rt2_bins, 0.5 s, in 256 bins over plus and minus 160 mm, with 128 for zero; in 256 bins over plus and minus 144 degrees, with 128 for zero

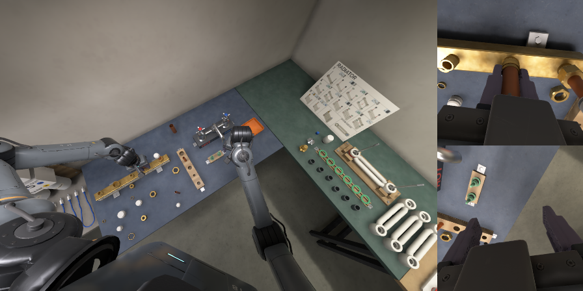R 462 33 231, 0 0 -100, 0 -100 0, 94. L 239 489 85, 0 0 -100, 76 -65 0, 25. Base. Head 22 69. Camera 212 21 944, 34 14 -93, 37 -93 0

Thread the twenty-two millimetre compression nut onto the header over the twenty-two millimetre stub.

0 128 128 128 128 128 128 0 128 128 143 128 128 128 159 128 128 128 128 128
